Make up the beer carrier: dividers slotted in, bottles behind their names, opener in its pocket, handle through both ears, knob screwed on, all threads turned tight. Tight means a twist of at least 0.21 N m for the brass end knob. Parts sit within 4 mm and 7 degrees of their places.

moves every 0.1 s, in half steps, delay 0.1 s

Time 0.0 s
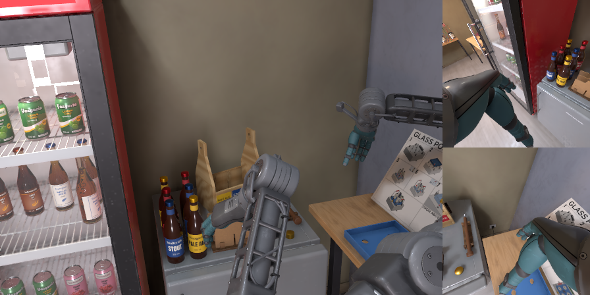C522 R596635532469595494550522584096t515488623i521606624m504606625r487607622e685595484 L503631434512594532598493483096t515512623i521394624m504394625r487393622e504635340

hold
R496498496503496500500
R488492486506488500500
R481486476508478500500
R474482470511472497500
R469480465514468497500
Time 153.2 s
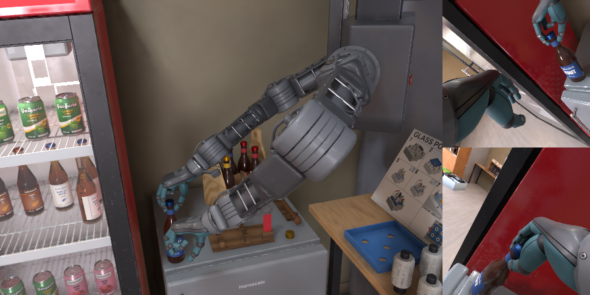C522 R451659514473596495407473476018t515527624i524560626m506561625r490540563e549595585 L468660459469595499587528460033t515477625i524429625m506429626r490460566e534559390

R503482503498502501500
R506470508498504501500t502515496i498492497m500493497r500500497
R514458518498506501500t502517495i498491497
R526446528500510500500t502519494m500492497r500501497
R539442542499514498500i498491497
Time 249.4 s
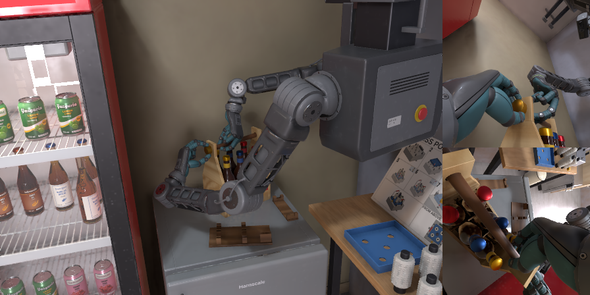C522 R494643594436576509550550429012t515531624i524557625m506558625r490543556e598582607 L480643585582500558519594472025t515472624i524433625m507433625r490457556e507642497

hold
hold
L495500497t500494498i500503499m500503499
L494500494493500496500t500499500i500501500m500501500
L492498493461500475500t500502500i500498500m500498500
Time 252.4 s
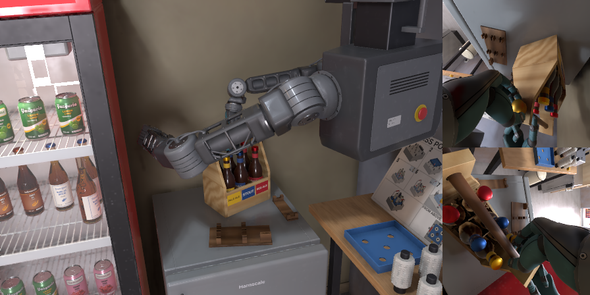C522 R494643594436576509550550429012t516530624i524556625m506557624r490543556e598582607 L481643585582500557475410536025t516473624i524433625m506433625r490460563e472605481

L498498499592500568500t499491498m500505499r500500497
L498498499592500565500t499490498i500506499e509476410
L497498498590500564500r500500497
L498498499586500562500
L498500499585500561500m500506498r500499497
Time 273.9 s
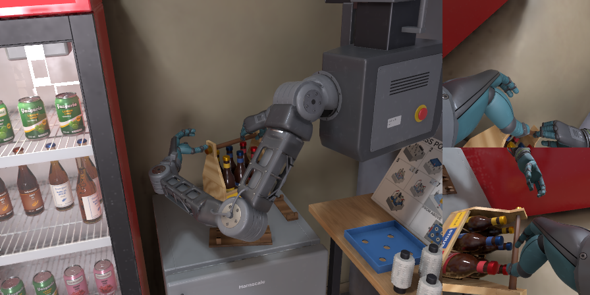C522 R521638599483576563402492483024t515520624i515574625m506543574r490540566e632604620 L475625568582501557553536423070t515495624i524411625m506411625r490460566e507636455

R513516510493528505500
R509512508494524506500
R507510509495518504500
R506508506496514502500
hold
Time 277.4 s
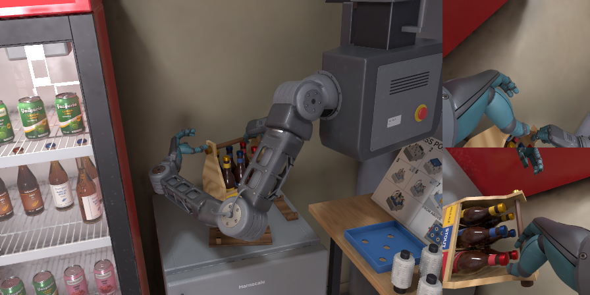C522 R525643602493579561401485508023t515520624i515573625m507543574r490540566e632611616 L475625568582501557553536423070t515495624i524411625m506411625r490460566e507636455

R499494497
Rm500500501
hold
hold
Lt500502501i499497501m500505499
Lt499507501i496492501m499525490
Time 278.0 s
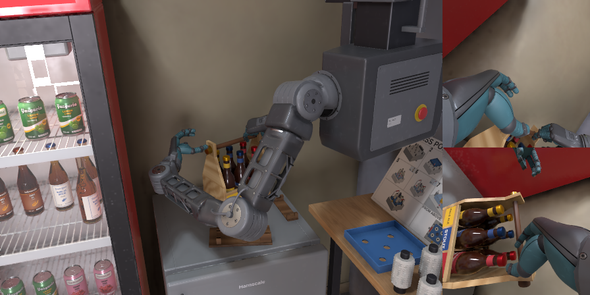C522 R525642601493579561401486508024t515520624i515574625m507543574r490540566e632610616 L475625568582501557553536423070t515496624i524410626m506412625r490460566e507636455

Lt500512500i494488499m499539472
Lt500513498i493488497m500536458
Lt500510498m501520466
hold
Li499499500m501502493
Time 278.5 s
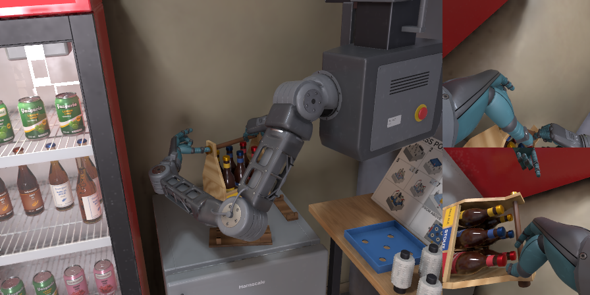C522 R525642601493579561401486508024t515520624i515574625m507543574r490540566e632610616 L475625568582501557553536423071t515511623i516395624m506456581r490460566e507636455

Lm500500495
Lm500500496
hold
L501500503499500502500t500489502i500505502m500500499
L506500510498504508500t500483502i500511502
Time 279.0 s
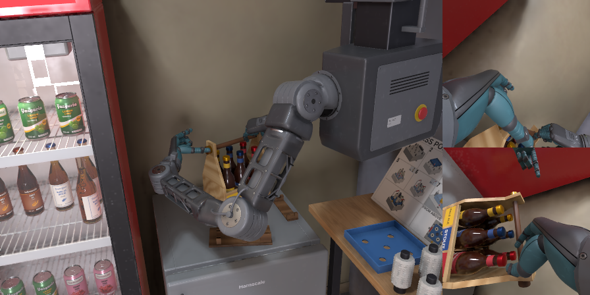C522 R525642601493579561401486508024t515520624i515574625m507543574r490540566e632610616 L475625568582501557553536423069t515510623i515396624m506457575r490460566e506636455

L509498519496512514500t500485501i500511501
L514496531495518520500t500490500i500512500
L518492541492522525500t500490500i500510500
L520494544490524529500t500487500i500512500
L522494545490524529500t500488500i500511500
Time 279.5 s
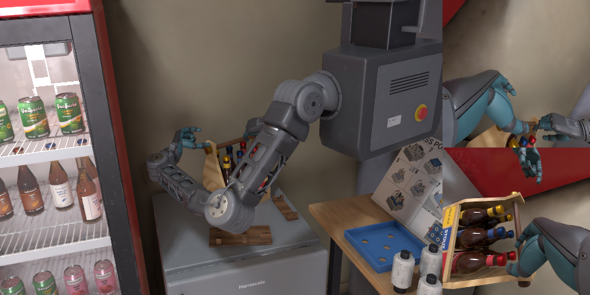C522 R525642601493579561401485508024t515520624i515574625m507543574r490540566e632610616 L480625575588520542532539414037t515488625i515415626m506457575r490460566e496631462

L522494545492524530500i500511500
L525494545492524530500t501494499i501508499m500500499
L523494544492524530500t500499500i500504500
L525494545490524529500t501492498i501511498r500500499
L524494546490524529500t501480495i502522495m500500497r500500497
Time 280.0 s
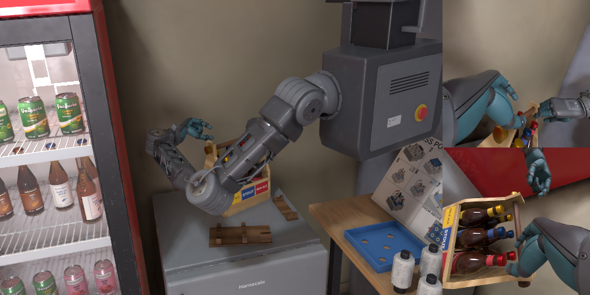C522 R525642601493579561401485508024t515520624i515574625m507543574r490540566e632610616 L486625586586546520502537407021t515479624i516429625m506457574r490460566e485625477

L526494547492524530500t500502500i499498500m500500501r500500501
L527496546492524530500
L528496544492524530500r500500502
L528496544492524530500
L527496546492524530500
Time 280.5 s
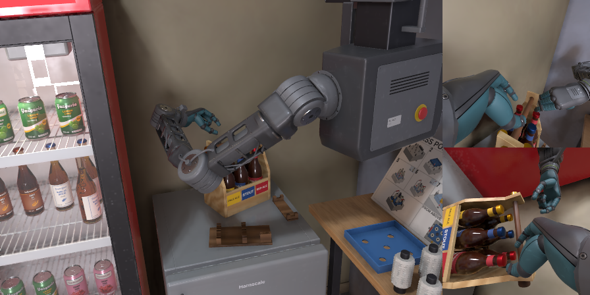C522 R525642601493579561401485508024t515520624i515574625m507543574r490540566e632610616 L492625597572569498472526407023t515480624i515427625m506457574r490460566e480618495

L526502543490524529500
L525510540490526529500
L524518537490526529500
L524526535491526527500
L521534531491524527500
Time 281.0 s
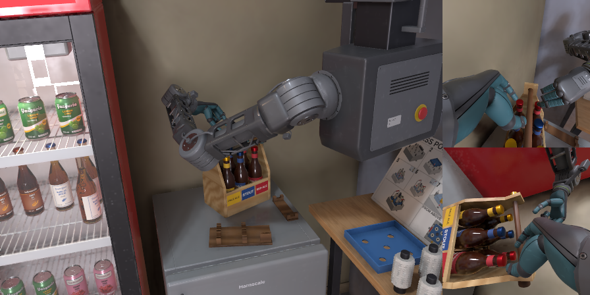C522 R525642601493579561401485508024t515520624i515574625m507543574r490540566e632610616 L498629607549584477447508415024t515481624i515427625m506457575r490460566e481611515

L519542527491524527500
L518544525491524527500
L517544522492524525500
L514536520494520522500
L509526512495514516500
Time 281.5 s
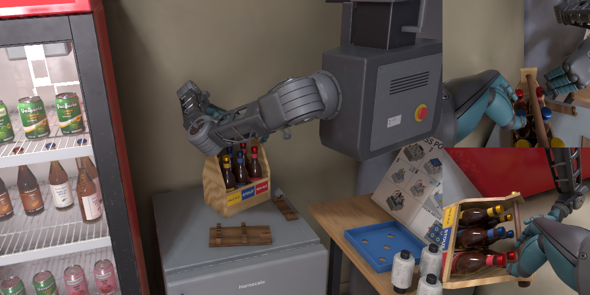C522 R525642601493579561401486508024t515520624i515574625m507543574r490540566e632610616 L501640613523590462431487429024t515481624i515427625m506457575r490460566e486606528

L505512507
L501504503499502502500
L500500500
hold
hold
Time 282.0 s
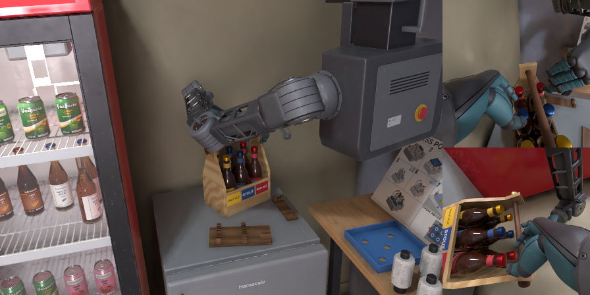C522 R525642601493579561401485508024t515520624i515574625m507543574r490540566e632610616 L501641613519590460429484431024t515481624i515427625m506457575r490460566e487605530

L497500498
L495502497
hold
hold
hold
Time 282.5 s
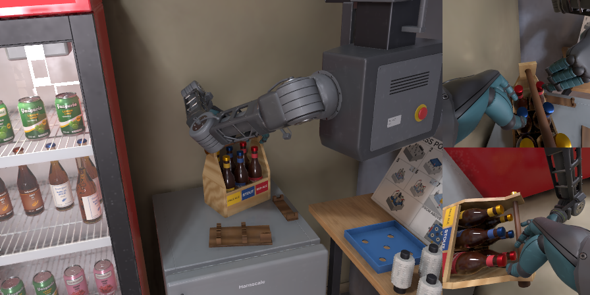C522 R525642601493579561401486508024t515520624i515574625m507543574r490540566e632610616 L501641613519590460430484431024t515481624i515427625m506457575r490460566e487605530

L501514498502502501500
L503528495502502504500
L504536493
L504536493t500495500i500504500
L502534492e497510489
L502528492t500495500i500504500
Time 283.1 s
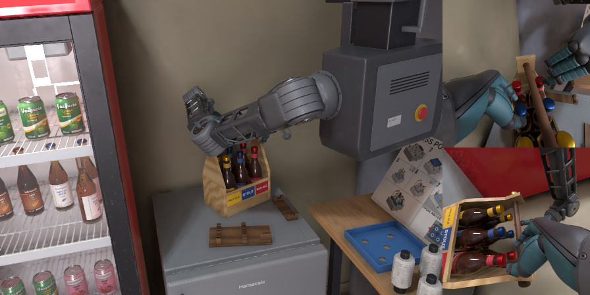C522 R525642601493579561401486508024t515520624i515574625m507543574r490540566e632610616 L501649612517591461429484431021t515478624i515428625m506457574r490460566e487609528

L499516495t500496500i500504500
L498506496t500497500i500504500
L496500495t500497500i500499500
L494500494t500496500
L494500494
